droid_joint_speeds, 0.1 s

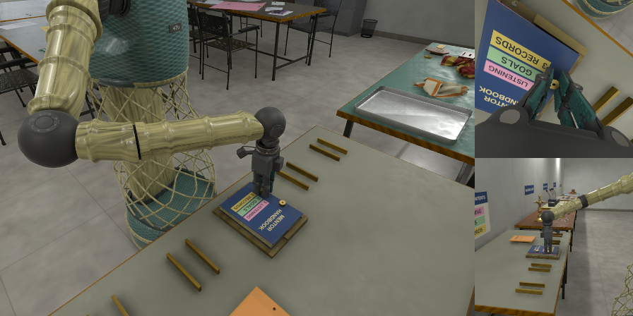R joints 58 47 104 105 67 85 52, 690 -200 57, -1 0 -100, -7 100 0, 14. Torso joints 749. Base. Camera 964 -765 653, -43 66 -61, 84 55 0

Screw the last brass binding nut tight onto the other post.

[-0.16, -0.04, 0.22, -0.03, -0.04, 0.12, 1.88, 1.00, 0.006, 0.000, 0.000, 0.00]
